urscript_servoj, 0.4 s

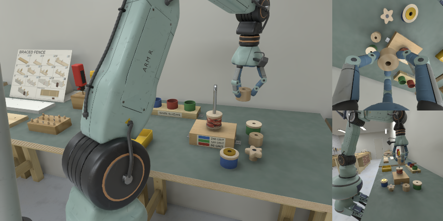R joints 26 16 83 5 71 -117, 454 -210 204, 0 1 -100, 0 100 1, 42, tips 0 -28 147, 26 15 147, -25 14 147. Torso joints 167. Base. Camera -312 -226 458, 86 33 -40, 34 -94 -5
servoj([0.4514, 0.2760, 1.4545, 0.0946, 1.2421, -2.0450])
rq_move(180)
set_thumb([0.000, -0.028, 0.147])
set_index([0.026, 0.015, 0.147])
set_middle([-0.025, 0.014, 0.147])
set_torso([0.167])
set_base([0.000, 0.000, 0.0000])

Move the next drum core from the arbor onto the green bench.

servoj([0.5505, 0.4223, 1.4665, 0.1160, 1.0915, -2.1658])
rq_move(207)
set_thumb([0.000, -0.014, 0.141])
set_index([0.010, 0.005, 0.140])
set_middle([-0.009, 0.005, 0.139])
